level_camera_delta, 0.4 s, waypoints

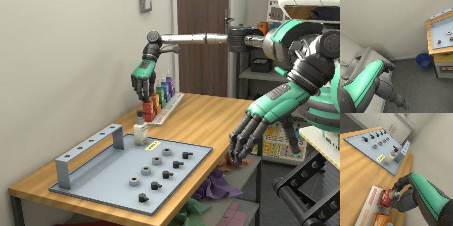R -102 531 1637, 0 100 0, -45 0 -89, 24, tips 15 26 125, 24 65 126, 6 66 126, -10 41 66, -21 39 60. L 166 362 766, 0 100 0, 99 0 15, 96, tips 15 12 123, 21 -106 124, 4 -106 125, -13 -107 122, -28 -104 102. Base. Camera 636, -1 34 94, 100 3 0

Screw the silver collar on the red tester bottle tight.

R500501500500521499483t501512496i499495498m500494497r500500497l500500497 L500500500 B500500500
